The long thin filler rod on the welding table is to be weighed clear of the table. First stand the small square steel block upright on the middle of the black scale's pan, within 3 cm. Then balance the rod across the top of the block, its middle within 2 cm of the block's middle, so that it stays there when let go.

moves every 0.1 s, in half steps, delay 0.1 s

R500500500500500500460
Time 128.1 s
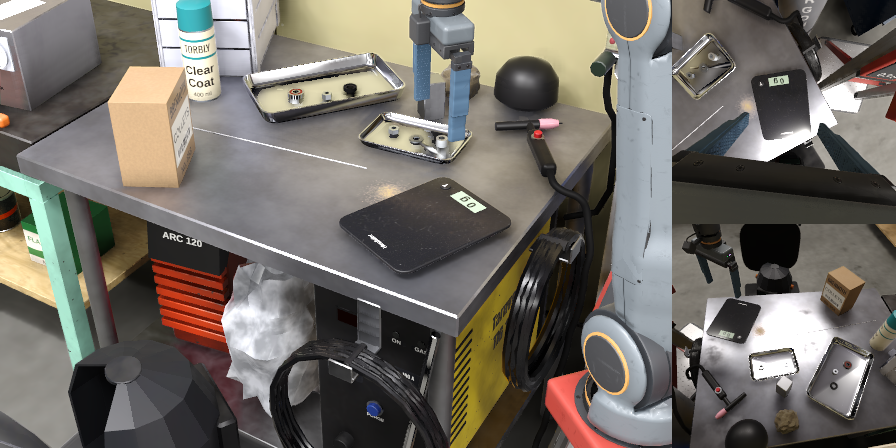C535 R539678576500600500531500405128e586594483

R501502509500504500460
R503504524501512502460
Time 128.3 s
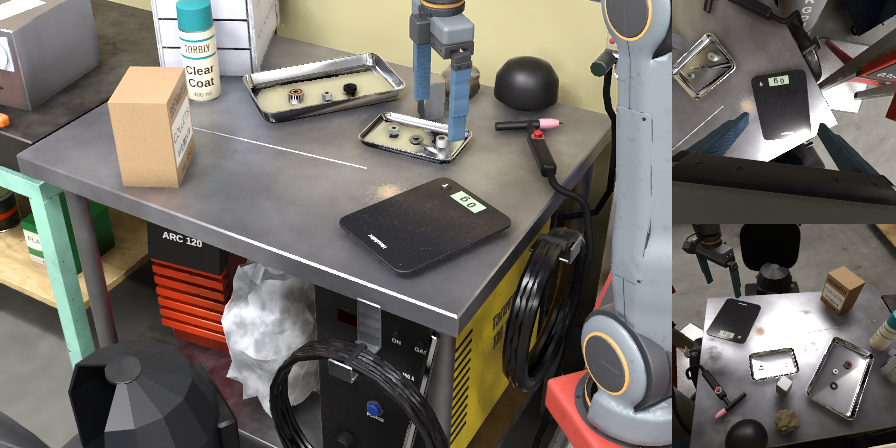C535 R539678576500600500530500405127e586594483

R503510545502522503460
R503512561502530503500
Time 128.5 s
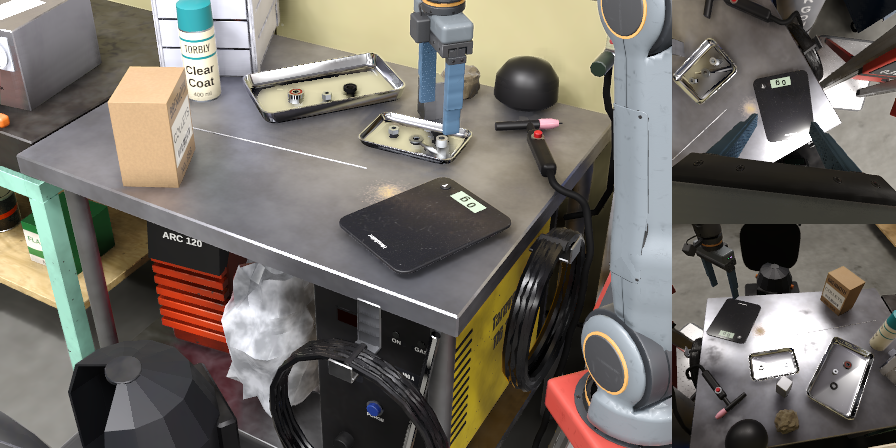C535 R539678580499600501525501403088e586594485

R505516571502534503500
R504516574503536505500
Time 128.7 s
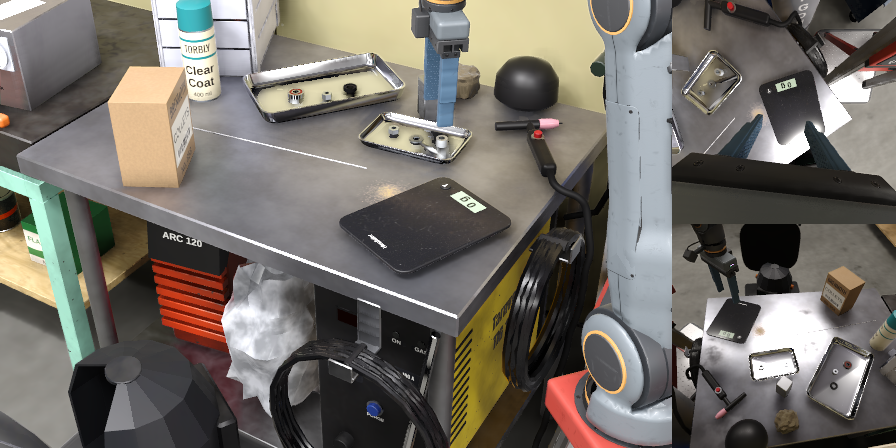C535 R539680589498600501509502400078e583596493

R504514574503536505500
R506514573505534504500
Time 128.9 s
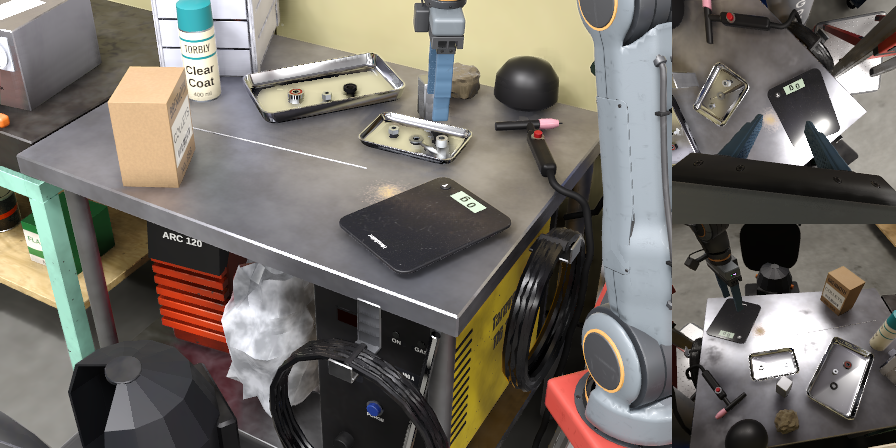C535 R540682595496600502499502400078e583597496

R506516573505534504500
R505514571503536505500
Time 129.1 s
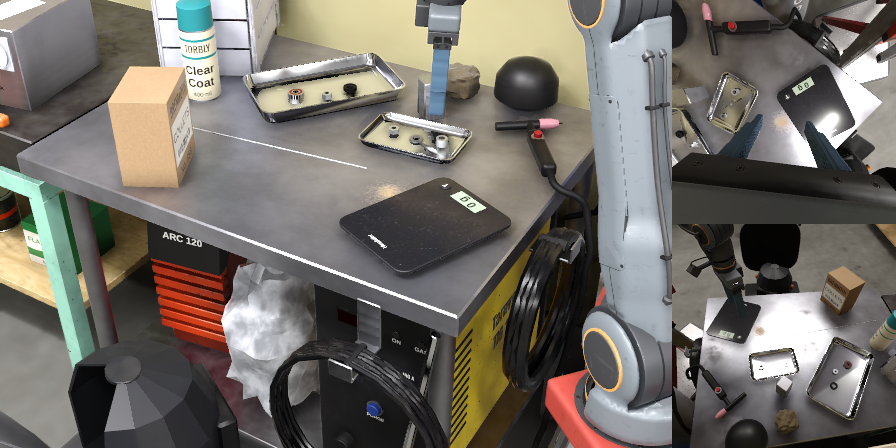C535 R540683603495600504486504401078e581599502

R506514573503536505500
R506516573505534504500
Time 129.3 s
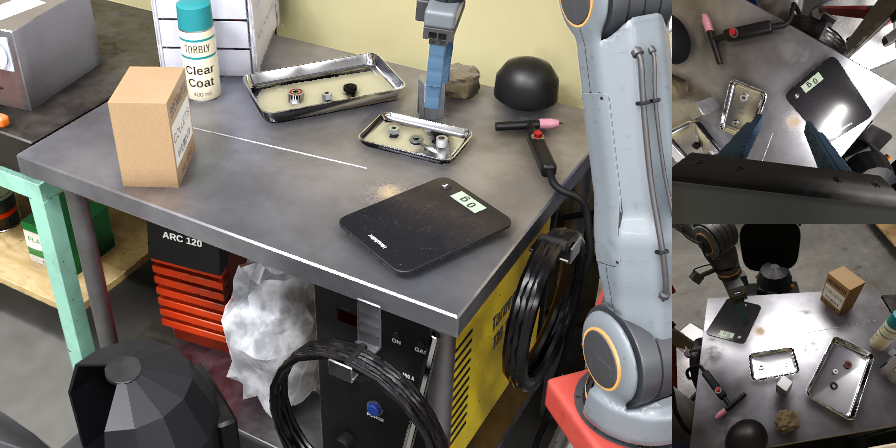C535 R541685611494600505472504404078e580601507

R504516574505534504500
R506514573503536505500
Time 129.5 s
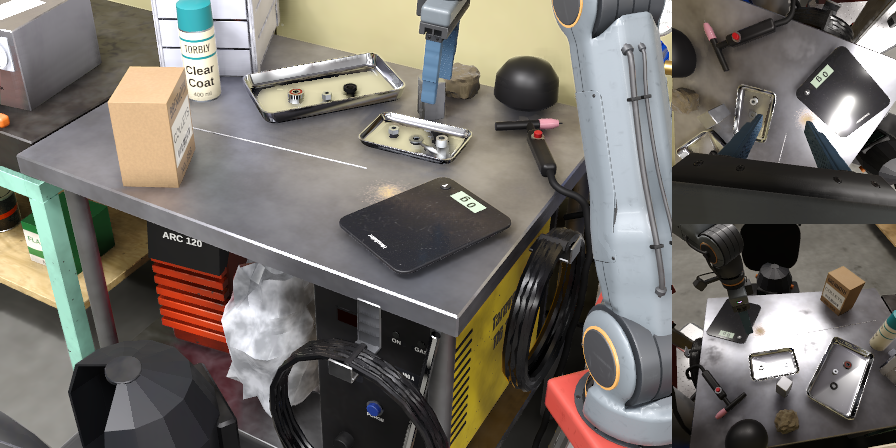C535 R541687619493599508460504409078e579604513

R506514573503536505500
R504514574504534502500
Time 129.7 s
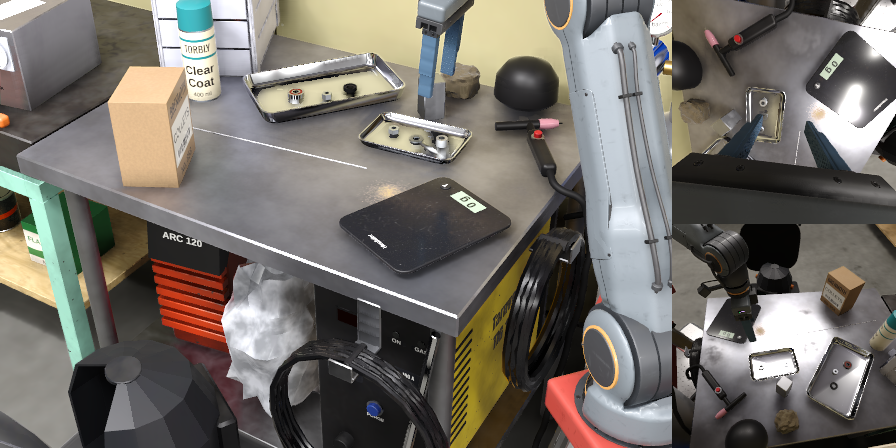C535 R542688627493599509447504415078e578607519

R507516575504534502500
R506516573503536505500
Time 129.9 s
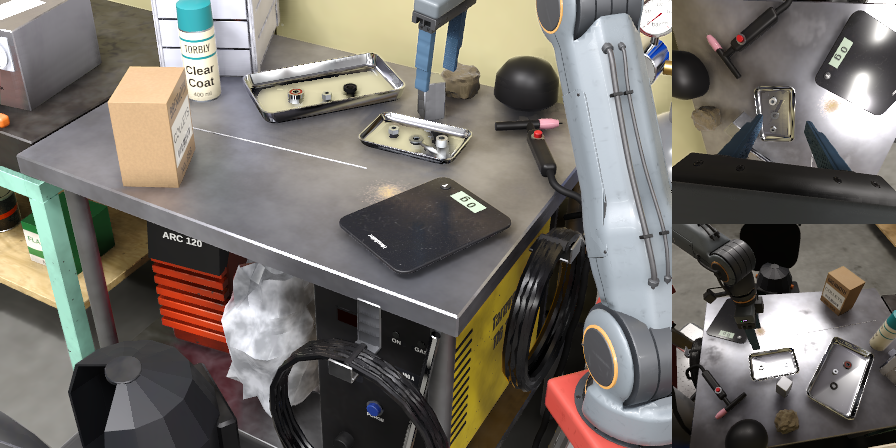C535 R542690636493599511437504423078e577611526

R505514571503536505500
R504518574505534504500
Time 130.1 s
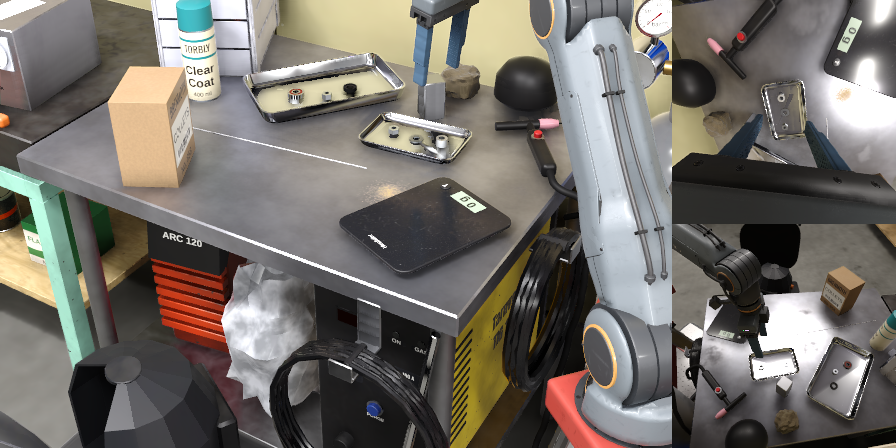C535 R543691644493599513426503432078e577616532

R506518573505534504500
R506518573503536505500
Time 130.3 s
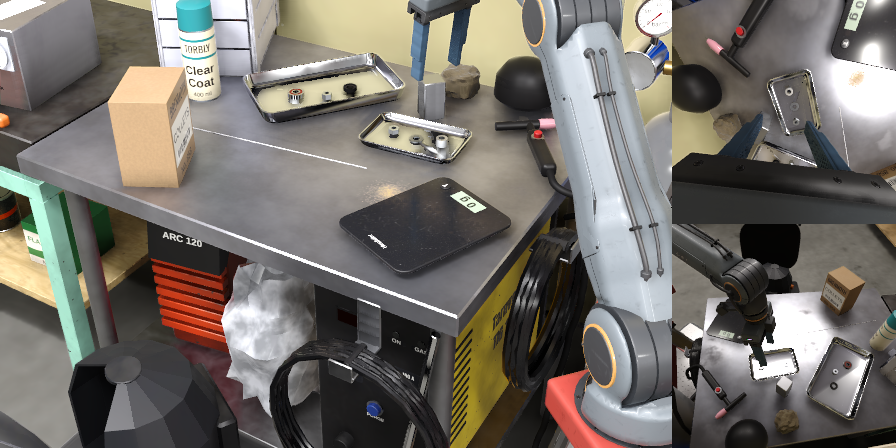C535 R543693652493599515418503442078e576621538

R507522570503536505500
R507524570505534504500
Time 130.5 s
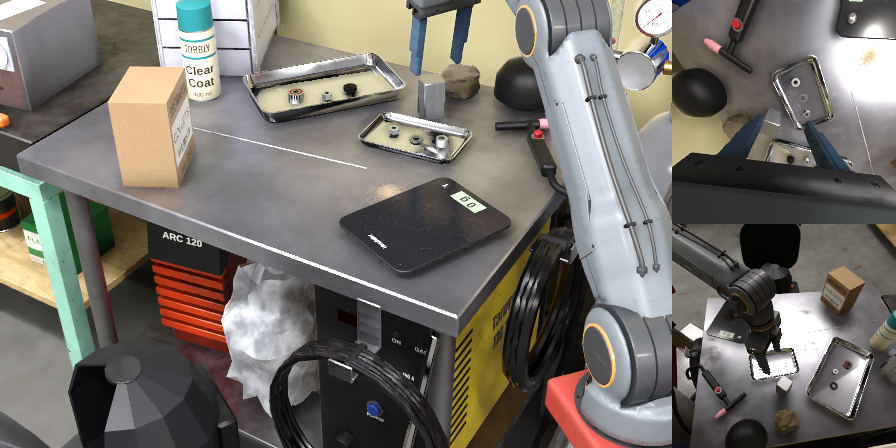C535 R544695659494598516411502455078e575628544

R504526562505530504500
R503530552504524502500
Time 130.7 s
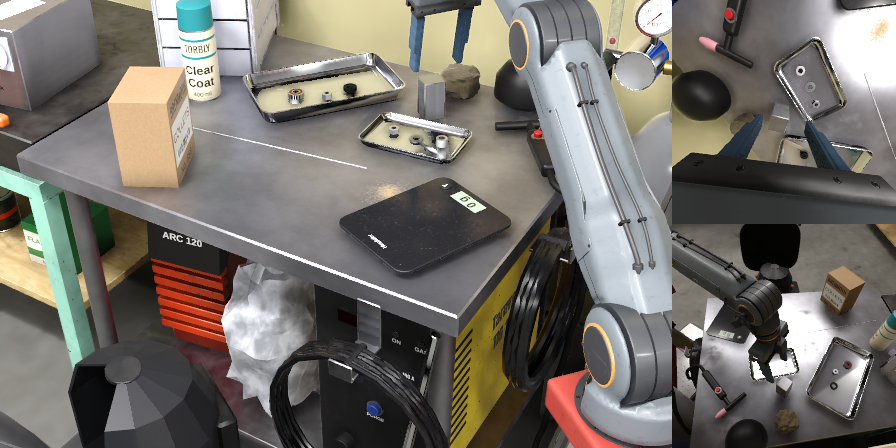C535 R545698667494598518406501466078e574635551

R502526534503516501500
R499518514501506502500
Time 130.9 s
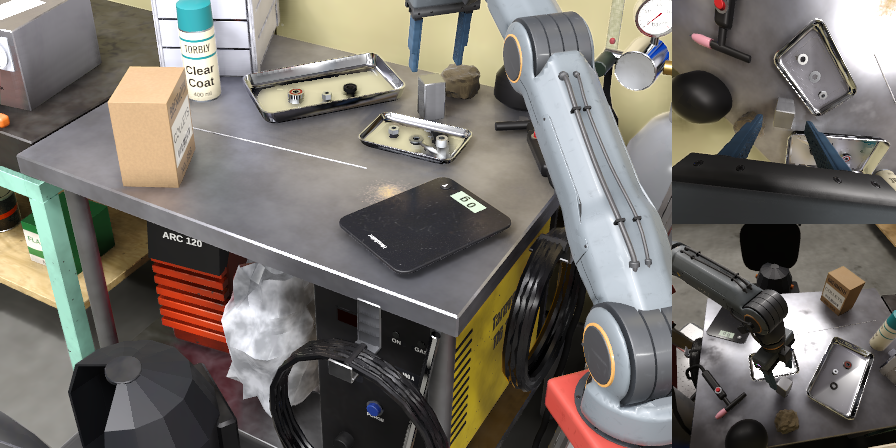C535 R545701672495598520403500474078e574642556

R499506503
hold
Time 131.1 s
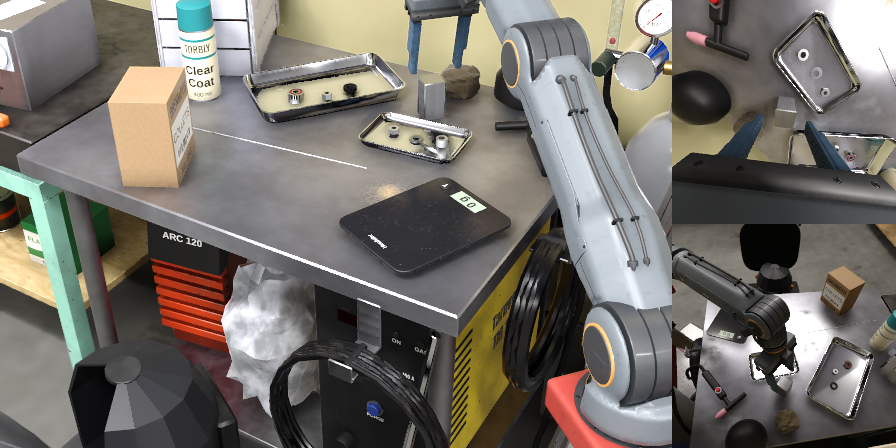C535 R545703673495598520403500475078e573645557

hold
R500502500
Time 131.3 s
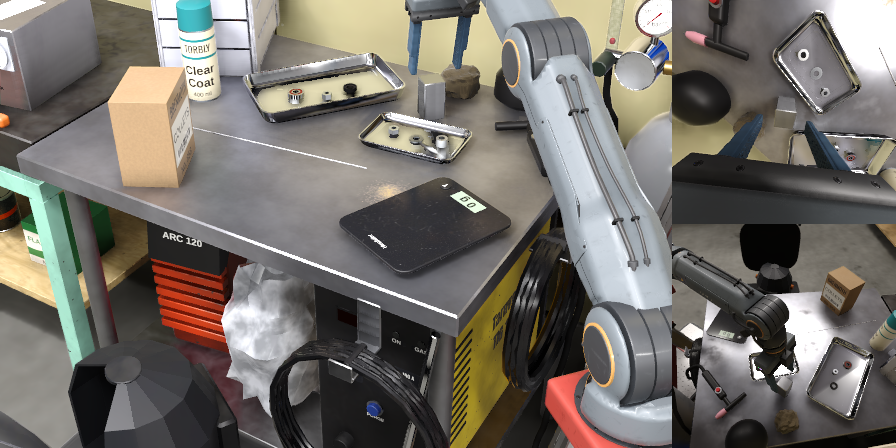C535 R545703673495598520403500475078e573645557

R498514504
R496530505
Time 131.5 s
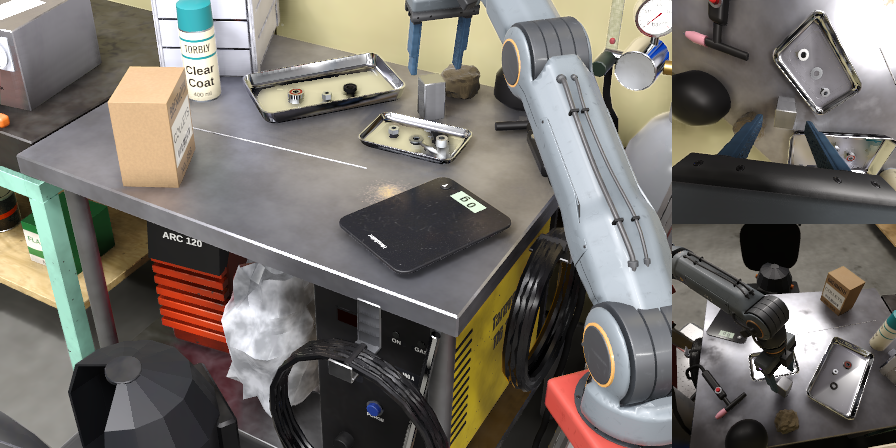C535 R545703673495598520403500475078e573645557

R495550508
R494562510
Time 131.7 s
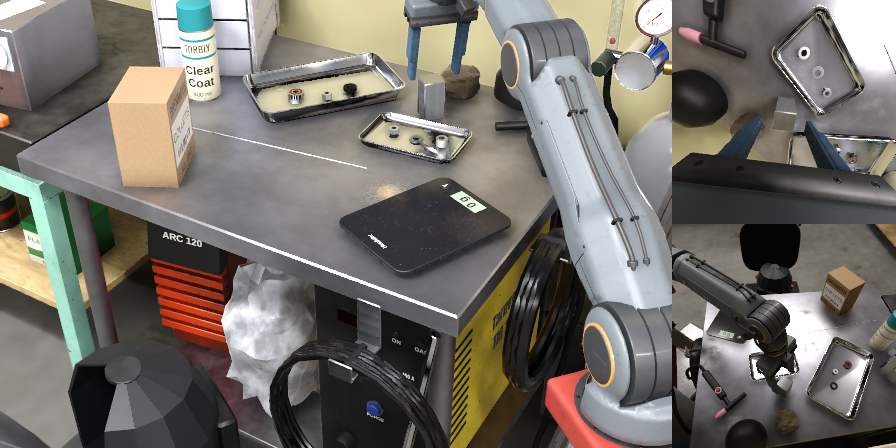C535 R544708674495598520403500475078e573646557

R495554512
R498536508
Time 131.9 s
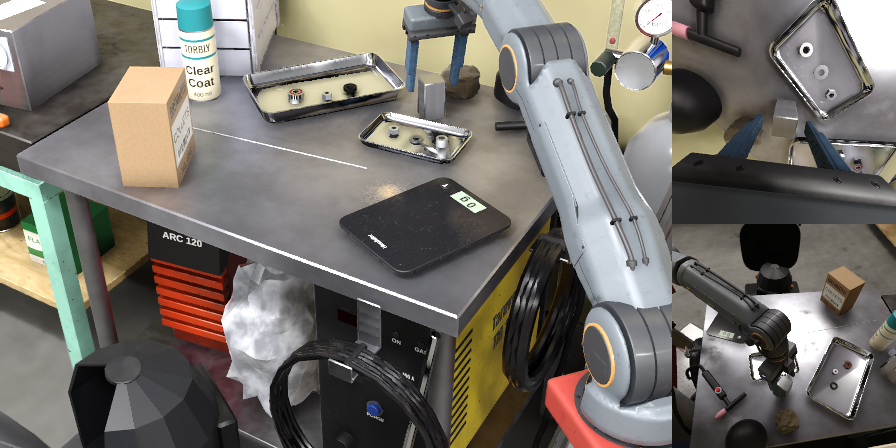C535 R543716675495598520403500475078e573649559

R499516503
R500506500
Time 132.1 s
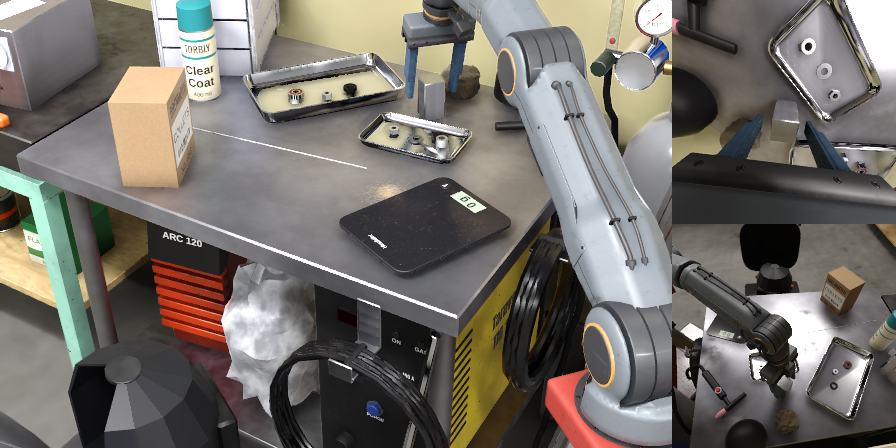C535 R543718676495598520403500475078e573649559

hold
R500500500500500500460
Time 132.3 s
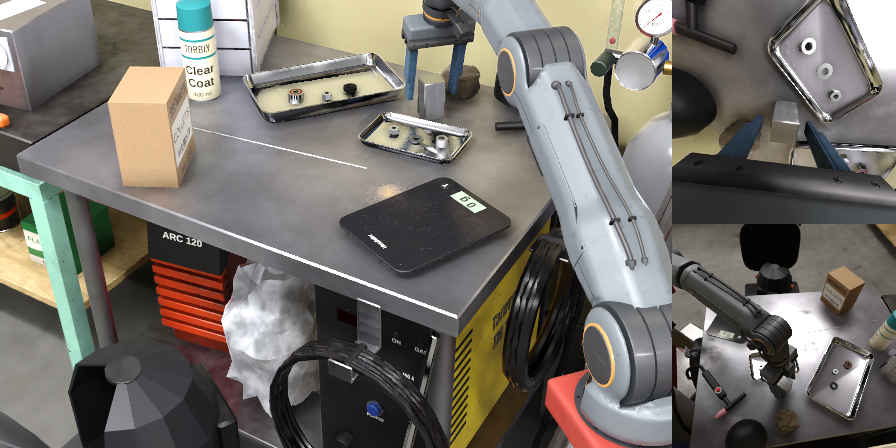C535 R543718676495598520403500475078e573649559

R500498500500500500460
R500498500500500500460
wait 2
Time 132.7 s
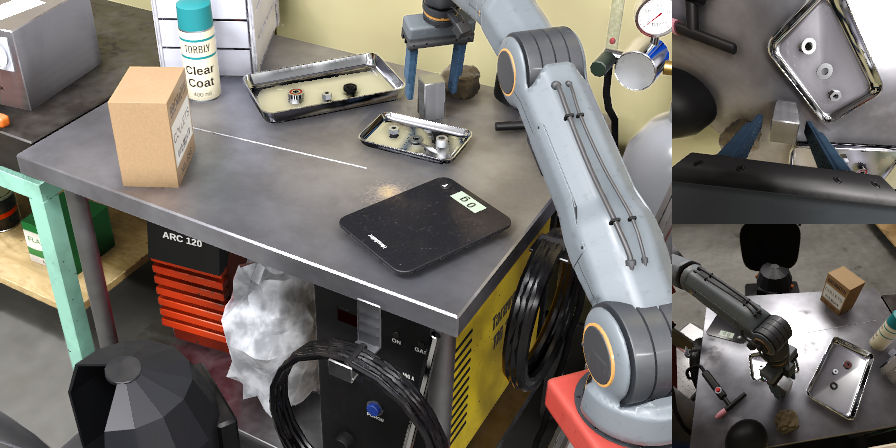C535 R543718676495598520403500475078e573649559

R500500500500500500460
R500500500500500500460
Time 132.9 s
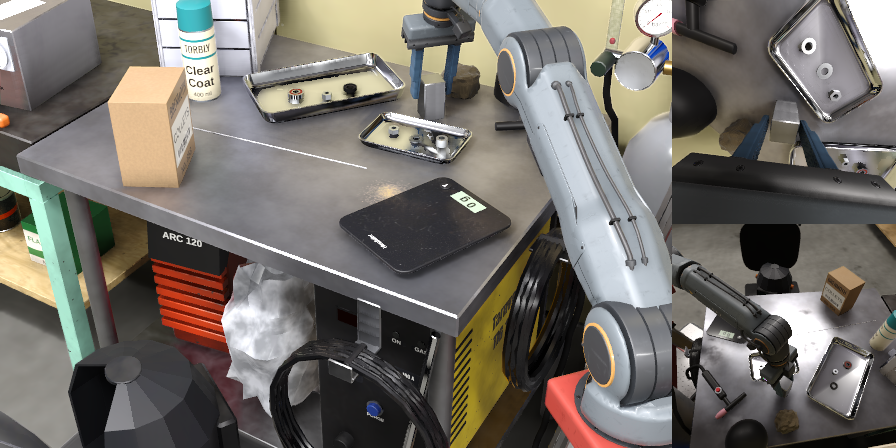C535 R543718676495598520403500475044e573649559

R500500500500500500490
R500500500500500500490
R500500500500500500490
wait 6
R500484500
R500468496500498500500
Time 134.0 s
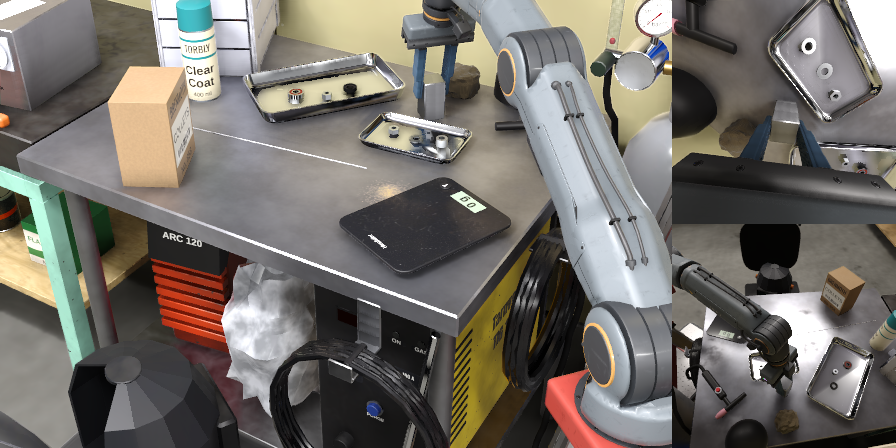C535 R543718676495598520403500475043e573649559

R496444474502492499500
R493434449502488499500
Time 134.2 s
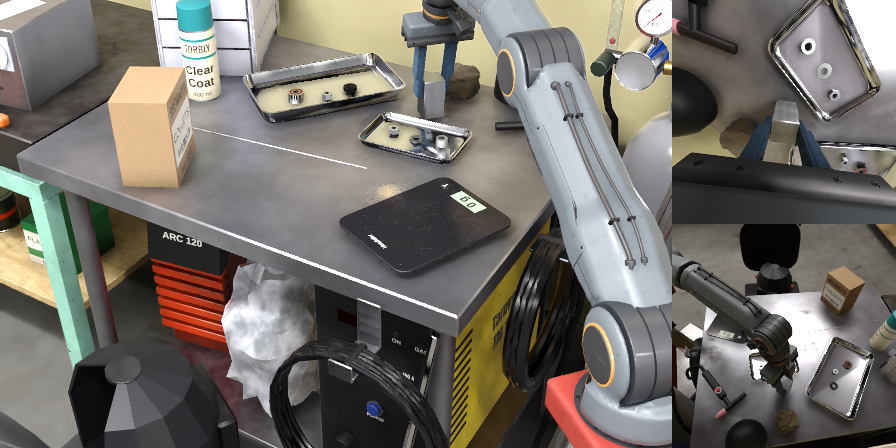C535 R543716676495598519403500475043e573649559

R490440420500482500500
R489460402500476500500
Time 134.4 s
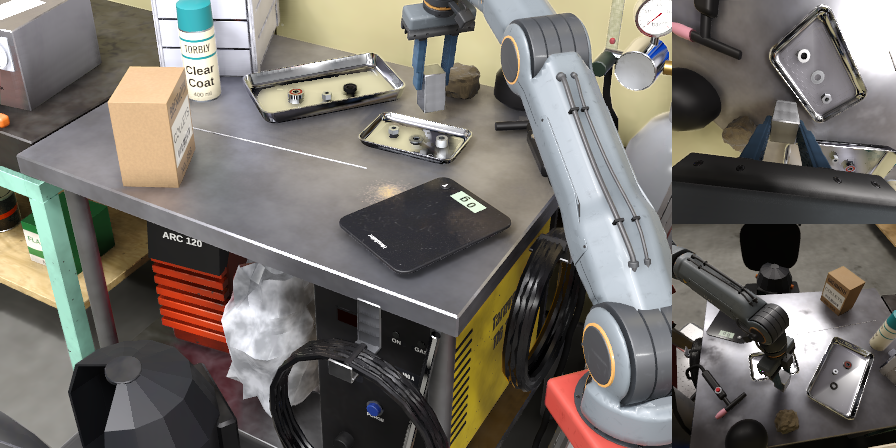C535 R543709670494598520405500470043e573640554

R488472393500476500500
R488482393498476501500
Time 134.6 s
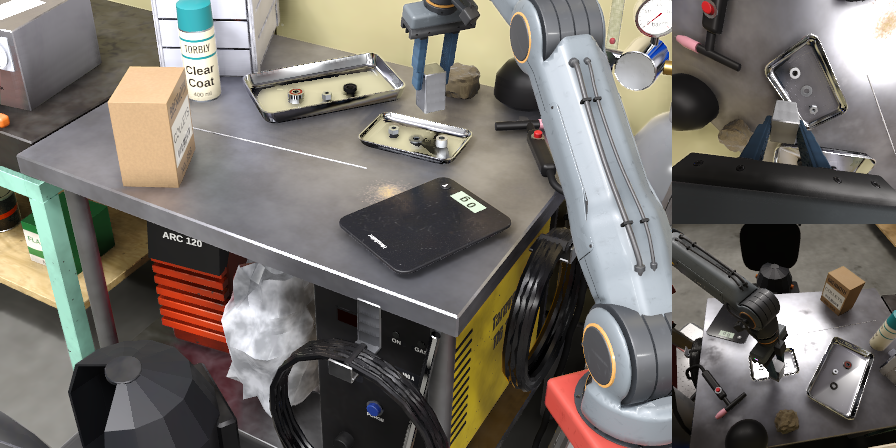C535 R541706660492598520408500462043e574628545

R488488393498474501500
R487492396499474498500
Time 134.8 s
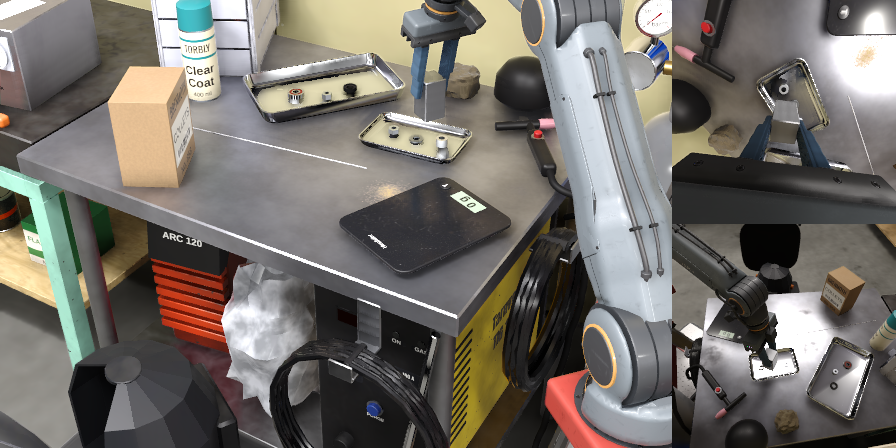C535 R540704645489598519413500451043e577615530

R486492394499474498500
R486492394498476501500
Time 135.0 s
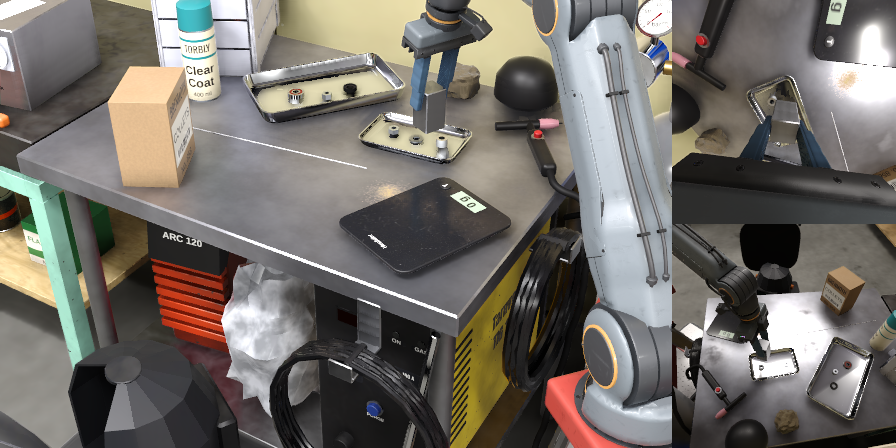C535 R539704637489598518417500445043e577611526

R489492395498476501500
R487494396499474498500
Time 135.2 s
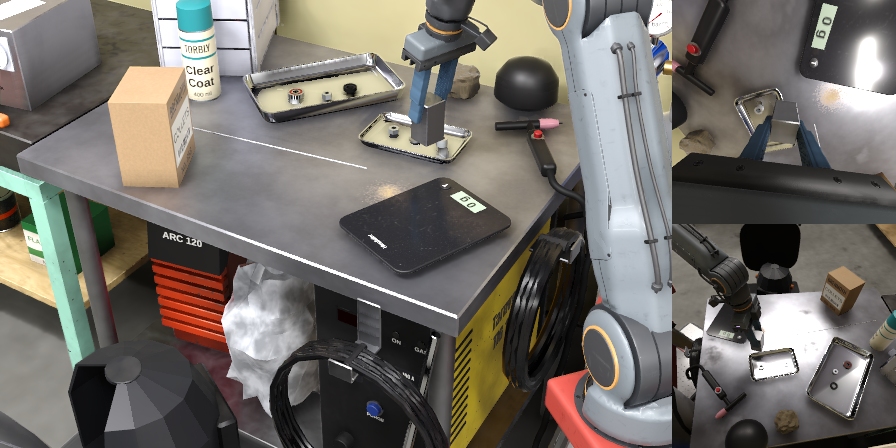C535 R537704625487598517422500437043e578606517

R487494396499474498500
R488494393498476501500
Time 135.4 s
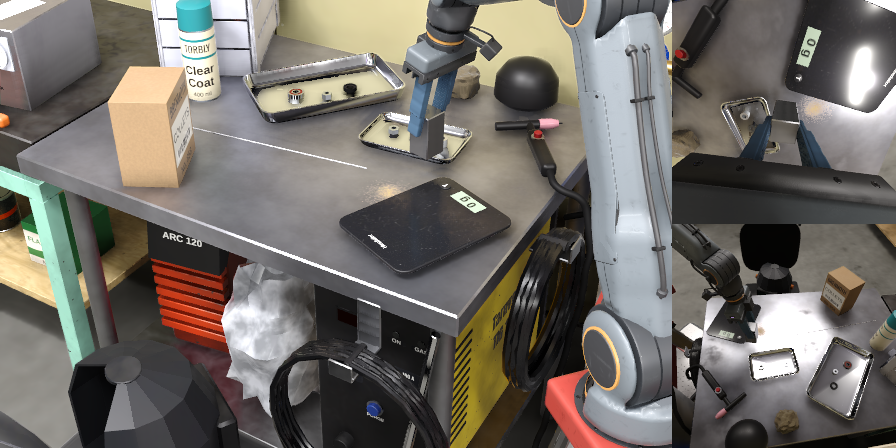C535 R536704614486598515429501430043e580602509

R488496393498476501500
R487498396500474500500
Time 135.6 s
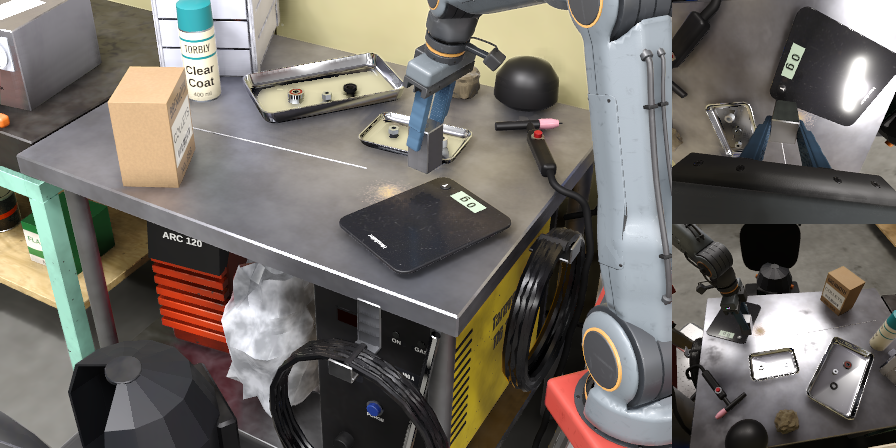C535 R535704602484598514436500424043e582598500

R485504397500474500500
R486508401497476499500
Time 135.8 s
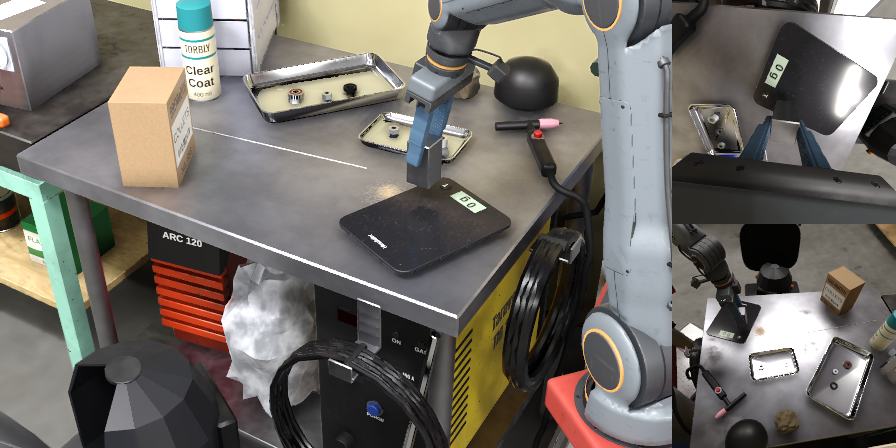C535 R533705591483598513443501418043e584596492

R486518425497482499500
R488522452500488500500
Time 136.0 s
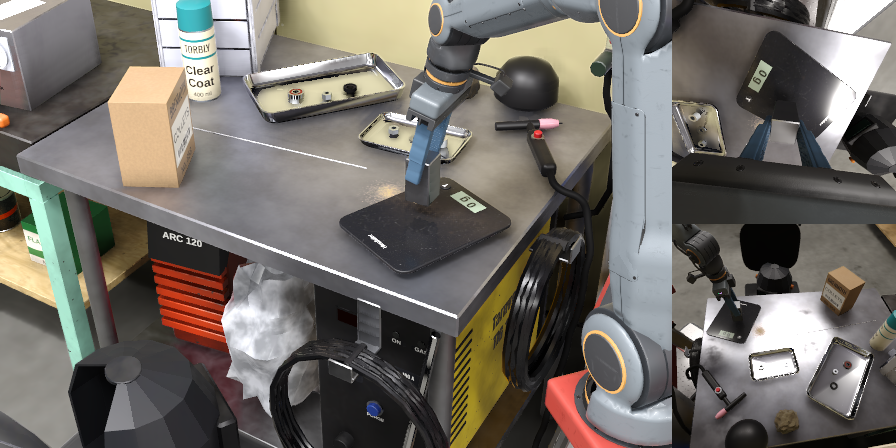C535 R532707580482598511451500413043e586594485

R493518476500494500500
R495510491
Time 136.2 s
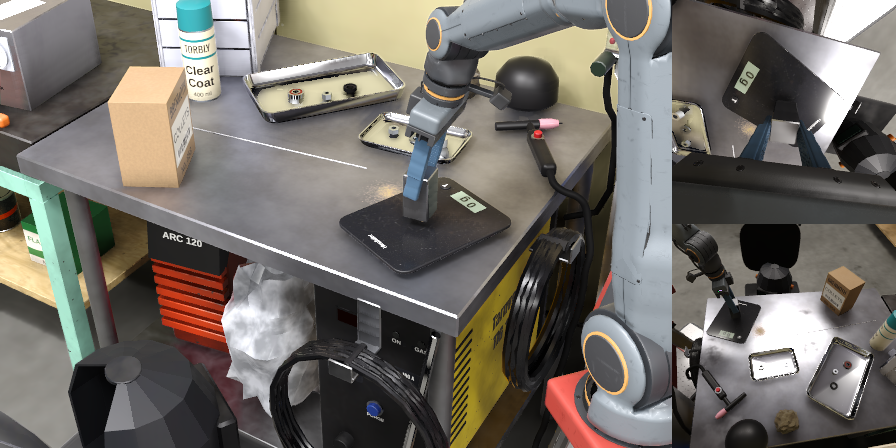C535 R531710574482598510456500410043e587594483

hold
hold
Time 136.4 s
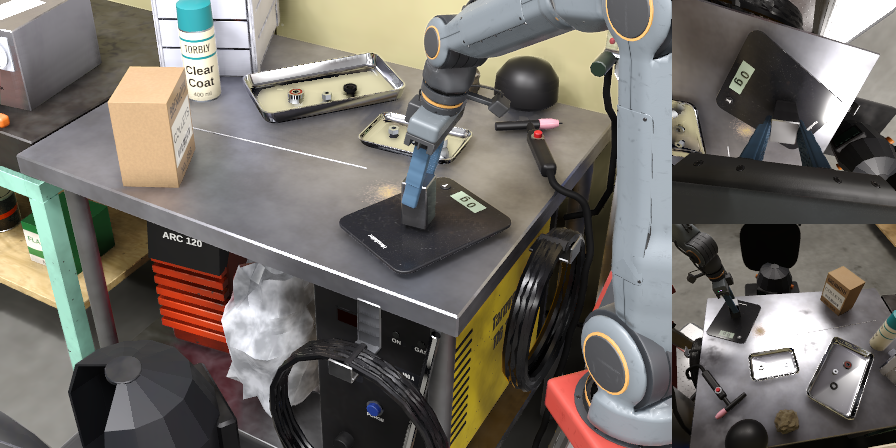C535 R530711573482598509456500410043e586594483

hold
hold
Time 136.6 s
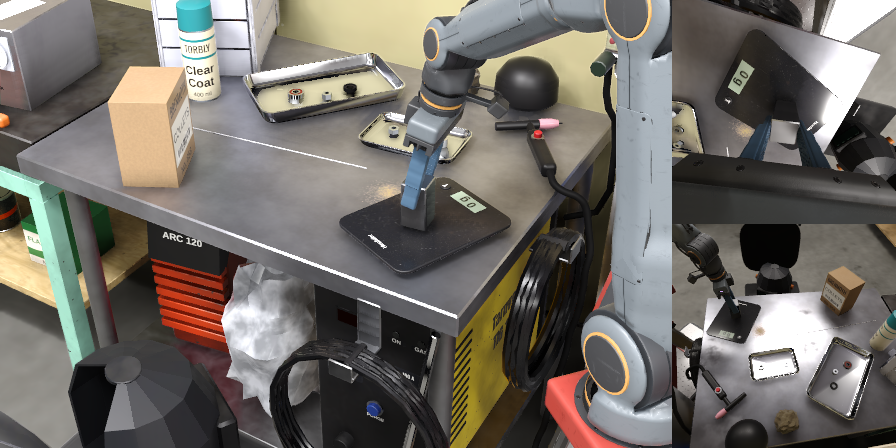C535 R530712573482598509456500410043e586594484

R502496499
R502500499
R500502500
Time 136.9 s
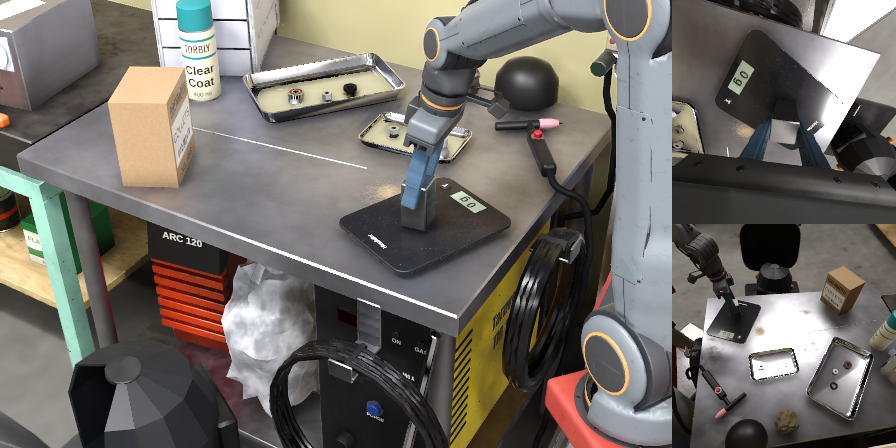C535 R530712573482598509456500410043e586594484

R501504502
R500504500
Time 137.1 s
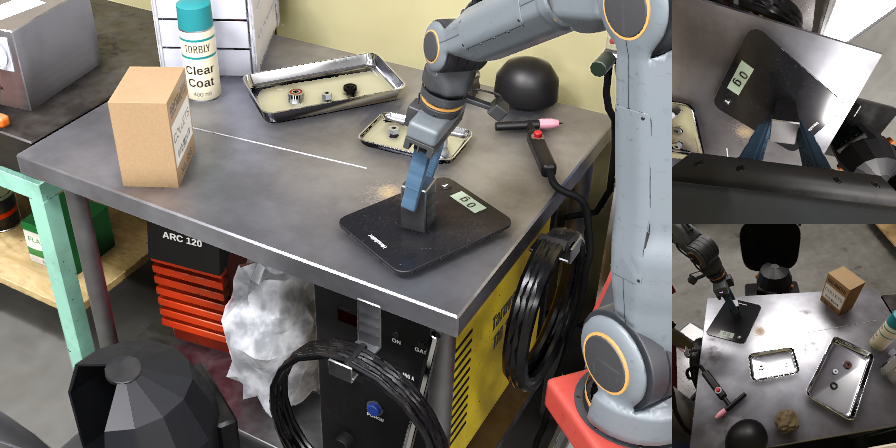C535 R530713573482598509456500410043e586594484

R502506499
R500494500
